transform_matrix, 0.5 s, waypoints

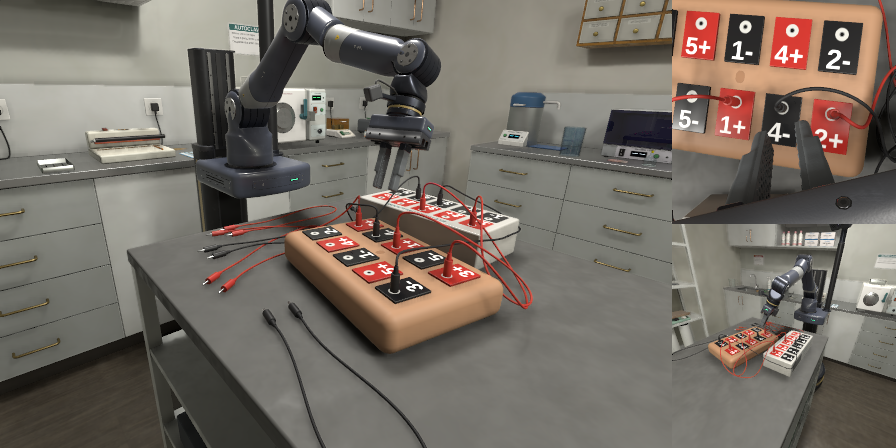R 699 -78 1006, 8 -38 -92, -98 -19 0, 22. Base. Camera 1148 -602 1170, -70 63 -34, 66 75 2
matrix: 0.171 -0.982 0.076 0.699 -0.905 -0.187 -0.381 -0.078 0.389 -0.004 -0.921 1.006; gripper: 0.022
base: 0.000 0.000 0.000

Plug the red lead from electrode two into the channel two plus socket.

matrix: 0.663 -0.745 0.078 0.614 -0.739 -0.668 -0.088 -0.115 0.118 0.001 -0.993 1.018
